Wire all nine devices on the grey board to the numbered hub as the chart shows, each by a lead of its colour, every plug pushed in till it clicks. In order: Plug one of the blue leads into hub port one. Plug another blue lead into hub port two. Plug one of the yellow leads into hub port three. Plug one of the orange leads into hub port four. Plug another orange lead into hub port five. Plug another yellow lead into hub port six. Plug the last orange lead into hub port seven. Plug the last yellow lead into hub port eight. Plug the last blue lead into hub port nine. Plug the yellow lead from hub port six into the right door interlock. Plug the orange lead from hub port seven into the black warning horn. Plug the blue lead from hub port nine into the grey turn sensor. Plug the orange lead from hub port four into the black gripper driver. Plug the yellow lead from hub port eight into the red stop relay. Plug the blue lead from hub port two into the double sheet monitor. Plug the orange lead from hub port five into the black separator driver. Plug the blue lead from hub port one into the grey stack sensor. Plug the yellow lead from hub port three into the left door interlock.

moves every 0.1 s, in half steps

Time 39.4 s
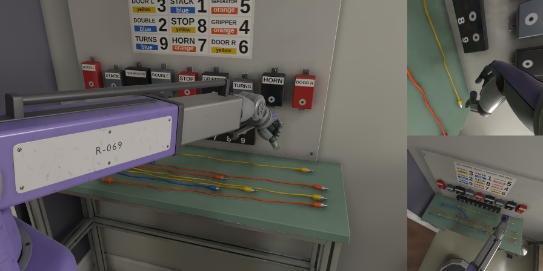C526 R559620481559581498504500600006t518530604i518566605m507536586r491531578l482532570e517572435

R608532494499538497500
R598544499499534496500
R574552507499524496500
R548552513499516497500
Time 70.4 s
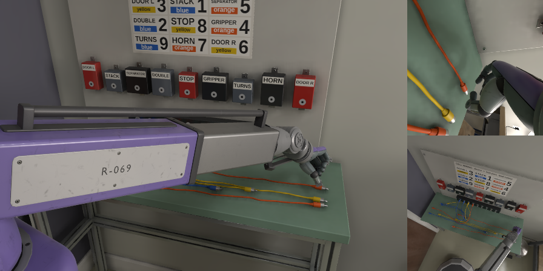C526 R586636457557580482530500596007t517529604i518566605m506536587r491531578l482532570e534587422

R500512500500510500500
R498524499498520499500
R498532499498516499500
R499532497500508500500
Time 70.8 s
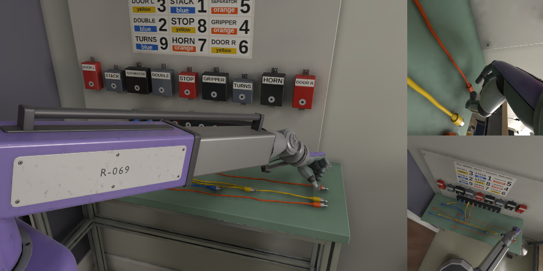C526 R586641457555580476539500592007t517529604i518566605m506536587r491531578l482532570e533591425

R501526498
R501518498
R499510497
hold
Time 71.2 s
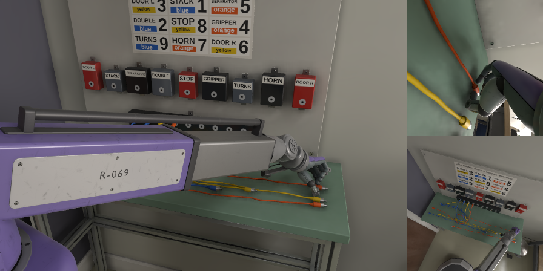C526 R586644457555580477539500592007t517529604i518566604m506536587r491531578l482532570e533594425

Ri500500501
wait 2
Rt500504500i500497500
Rt500505500i500496500
hold
Ri501495500
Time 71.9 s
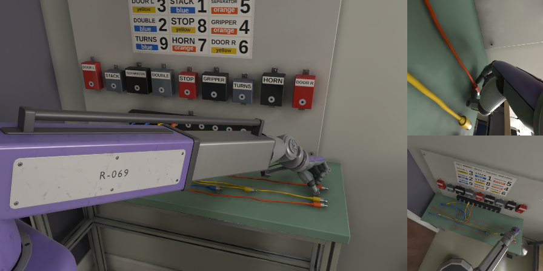C526 R586644457555580477539499592002t517533604i518566605m506536587r491531578l482532570e533594425

Ri501495499
Rt500501500
Rt500502500i501495499
Rt500502500
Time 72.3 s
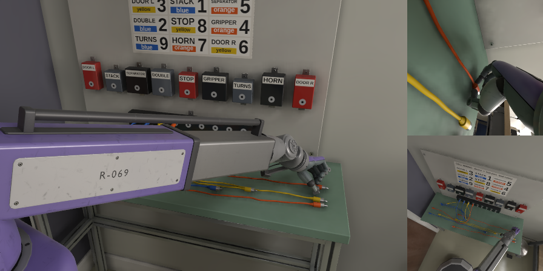C526 R586644457555580477539499592000t517535604i518563605m506536587r491531578l482532570e533594425

Rt500502500i500495500
Rt501498499i501495499
Rt501501498i501496498m500500499r500500499l501500500
Rt501506496i502493496m500498496r500499496l501499497
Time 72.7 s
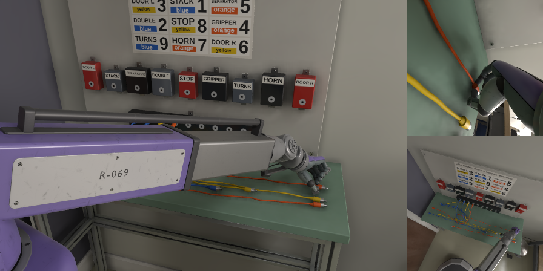C526 R586644457555580477539499592000t518535604i518561604m506536587r491531578l482532570e533594425

Rt501510495i502491495l502499496
Rm500498496r500499496
Rt500509496i501491496m500498496r500499496l502500496
Rt501509495m500498496r500499496l501499496
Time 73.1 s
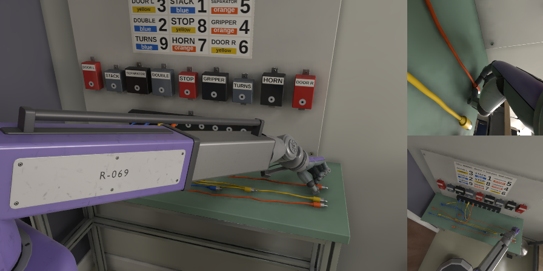C526 R586644457555580477539500592000t518537603i519560603m506534582r492530574l483531565e533594425

Rm500499496r500499496l501499496
Rm501499496r500499496l501499496
Rm501499496r500499496
R497502497m500499496r500499496l500500498
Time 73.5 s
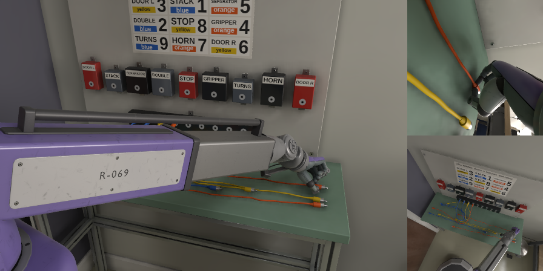C526 R586644457555580477539500592000t518537603i519560603m507532576r492529569l484530560e533594425

R484492503m500499496r500499496l500500498
R466484513
R436484526t501508496i501493497m500500497r500500496l500501499
R411492536t501505498i501496499m500500497l500501499
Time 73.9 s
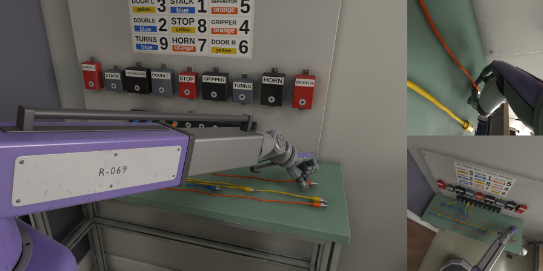C526 R576642461555580476539500592000t518537604i519560604m507532572r492528566l483530557e527592427

R398496542t500503498i500497499
R393498544t500505497i501496498m500501498r500501497
R390500546t500506497i501494497
R391498544500498500500t501507496i502493496
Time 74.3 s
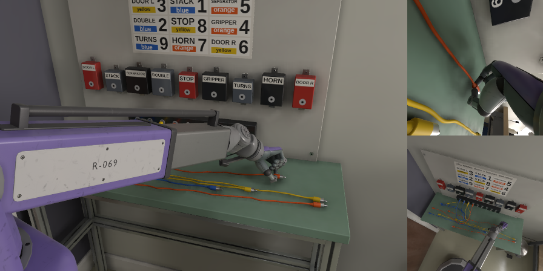C526 R554642471556580477539500592000t517536604i519560604m507532570r492529564l483531556e508592435

R400492536500488500500t501508496i501492496
R414480527499476502500t501509495i501492495
R431460516501466503500t501510495i501491495
R446440504501462503500t501511494
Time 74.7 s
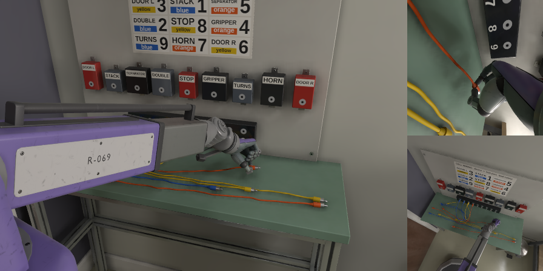C526 R537637476559580487522500598000t517536604i519560603m507533570r492529564l483531556e494588435

R453430494501460503500i502491495
R457424491501460503500
R458424492501458503500
R458424493501458503500
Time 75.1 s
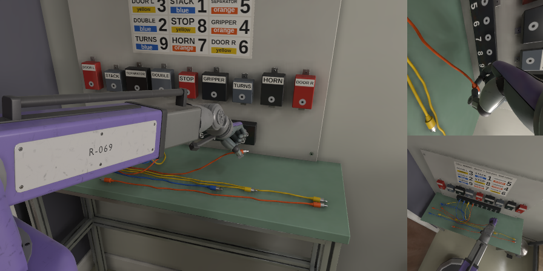C526 R528622476559581504493500600000t517537604i519560604m507533570r492529564l483531556e491575426

R455428495503458503500
R449432499503458503500
R443438505501458503500
R436448513501460503500
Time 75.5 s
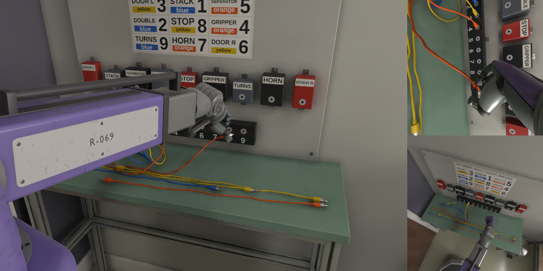C526 R516609477554581521465500594000t517537604i519560604m507533570r492529564l483531556e489564421

R431462520501460503500
R427474527503458503500
R427488533503458503500
R425496537501458503500
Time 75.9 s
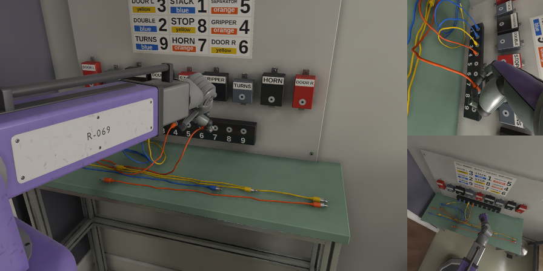C526 R500606484545582536440498580000t517537604i519560604m507533570r492529564l483531556e485560423

R430504541501458503500
R433512544501458503500
R441524551502458505500
R453534555502458505500
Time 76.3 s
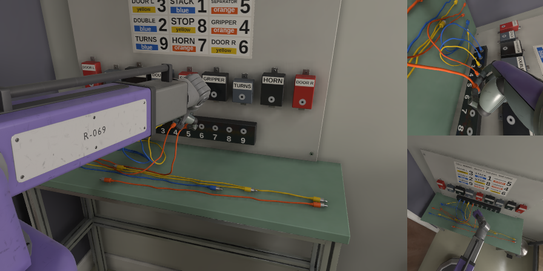C526 R486610494532582547419497559000t517537604i519560604m507533570r492529564l483531556e483563432

R470540561501458503500
R485542565501460503500
R497538567501468503500
R503532563501478503500
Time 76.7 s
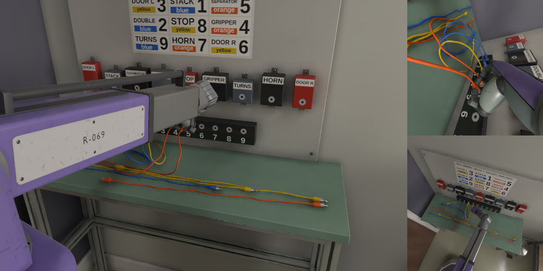C526 R482618508518582554407496537000t517537604i519560604m507533570r492529564l483531556e489571449

R505522551
R504514536502496501500
R502506518t503509495i501492497
Rt502506497i500496498
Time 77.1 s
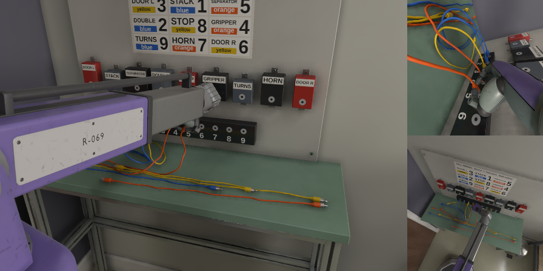C526 R483621515516582555406496534000t518537604i519560604m507533570r492529564l483531556e492574458

R501496498t502505498i500497499
Rt501505497
Ri501496498
hold
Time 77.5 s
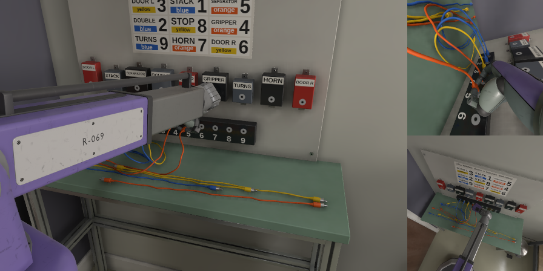C526 R483621515516582555406495534000t518536604i519560604m507533570r492529564l483531556e492574458

hold
hold
hold
R504496501t501507496i501494497l501500501
R507494505t501508496i501493497
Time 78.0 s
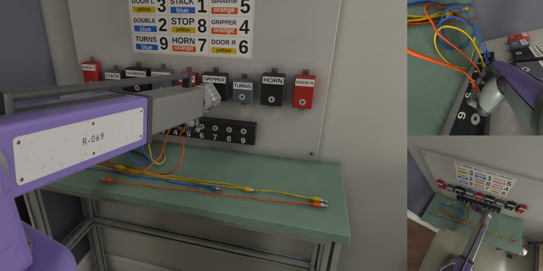C526 R483621515516582555406495534000t518536604i519560604m507533570r492529564l483531556e492574458

R507494509
R507496511502502501500
R505496510
R504496508
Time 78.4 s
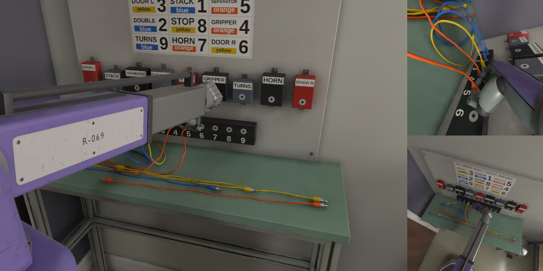C526 R484621517516582555406495535000t519536604i519560604m507533570r492529564l483531556e493574460

Rt500509495i501493496
R503498503t500511494i501492495
Rt500512493i502490495
Rt501514492i502489494
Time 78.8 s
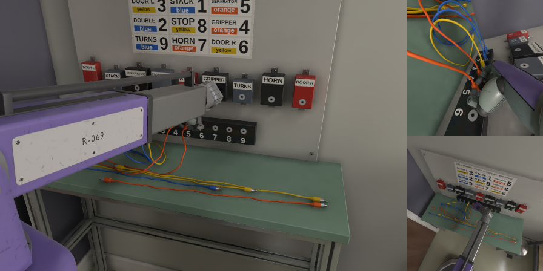C526 R485620518516582555406495535000t519536604i519559603m507533570r492529564l483531556e493574461

Rt501515491i503488494
Rt501517489i503487492
hold
hold
R502500505t501520487i503484490
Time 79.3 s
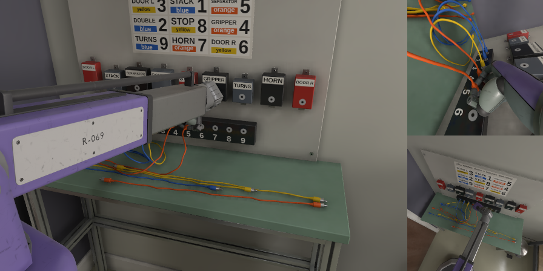C526 R485621518516582555406495535000t519536604i519559603m507533570r492529564l483531556e493574461

R503500510t502521486
R504500512i504484489
R505500515t501521485
R505502517
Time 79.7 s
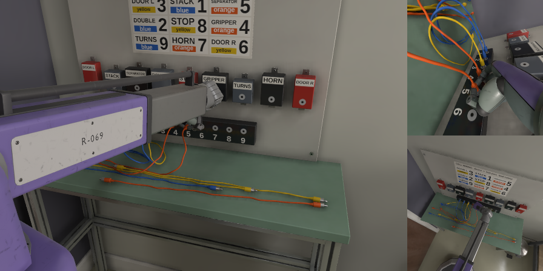C526 R485620519516582555406495535000t520536604i519558602m507533570r492529564l483531556e494574462

R507502517
R506500513
hold
Rt500521486i504483489
hold
R506500508500500500500
hold
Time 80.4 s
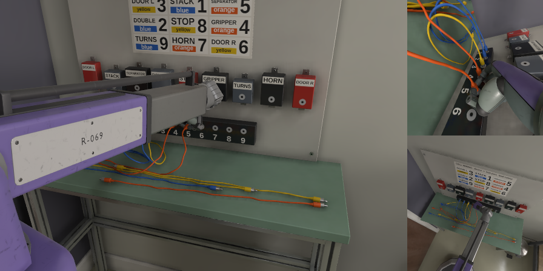C526 R485621520516582555406495534000t521536604i519558602m507533570r492529564l483531556e494575463

hold
R502500501
hold
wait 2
R501498498
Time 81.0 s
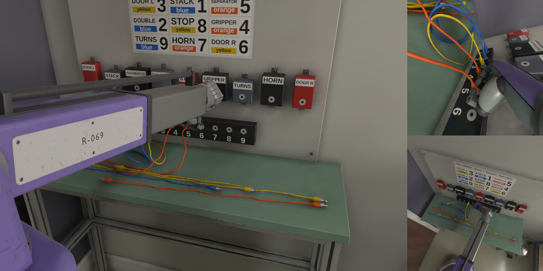C526 R485621520516582555406495534000t520536604i519558602m507533570r492529564l483531556e494574463

hold
hold
hold
R501498498
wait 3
Rt501517489i503486491
Rt500507496i501494497r500500499l500500501
Rt500499500i500501500r500500499l500500499
Rr499500500l501500500
Rt500499500i500501500r499500500l501500500
Rt500499500r500500501l500500501
Rt500497501i500502500r501500500
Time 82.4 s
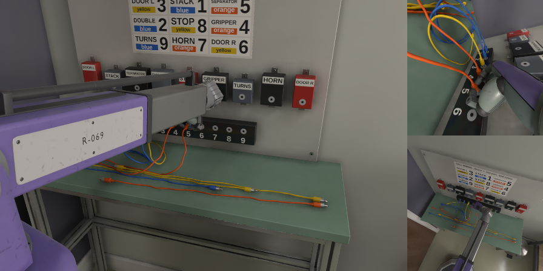C526 R485621520516582555406495534000t520534605i519560603m507533570r492529564l483531556e494574463

Rt499494499i499506501m500500503r500500503l500500503
Rt498494499i498507502m500501510l500500505
Rt498497499i499504501m499501511r499501509l500501509
R499496496i500501501m499502509l500500505
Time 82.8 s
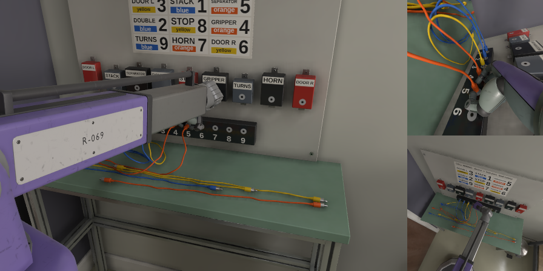C526 R485621520516582555406495534006t518528604i518567605m507533578r492529569l482531561e494574463

R499488485i500499500m499502505r499501506l500501508
R501480468t500501500m500503505r500501503
R506476447500510500500m500501503r500501503l500501506
R512478430501522498500m500501503r500501502l500501502
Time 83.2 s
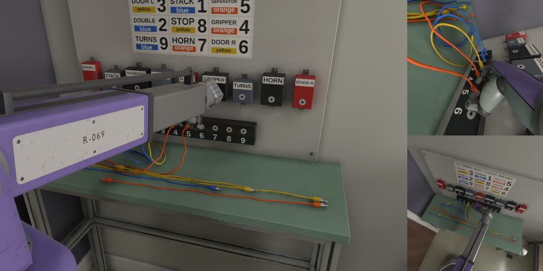C526 R485618514517582555407495537007t518529604i518566605m506536584r492531577l482532568e493572457

R522484432499532497500m500501502l500501502
R532490441498538499500m500501502
R536498447498540499500
R536502441499542497500l500500501
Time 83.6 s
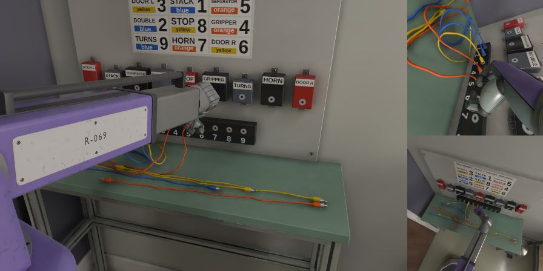C526 R491616501531582548419496559006t518530604i518566605m506536586r491531578l482532570e489570441

R537502437499542497500
R541502434499542497500
R544504435499540497500
R548504438499540497500
